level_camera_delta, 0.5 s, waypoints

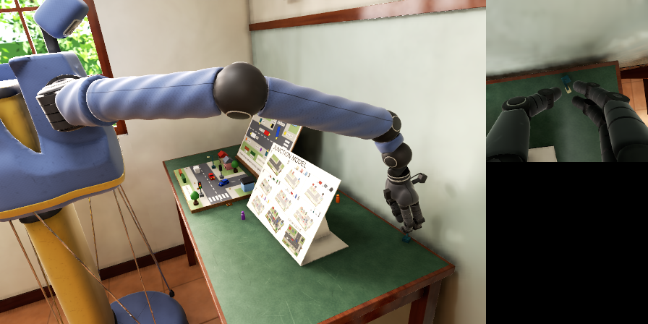R 463 611 821, 25 96 13, 16 9 -98, 19, tips 0 -21 176, 15 20 178, -15 20 178. Base. Camera 702, -4 39 92, 100 10 0

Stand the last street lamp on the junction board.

R500509500500501499494t500504500i500495500m500496500 B500500500
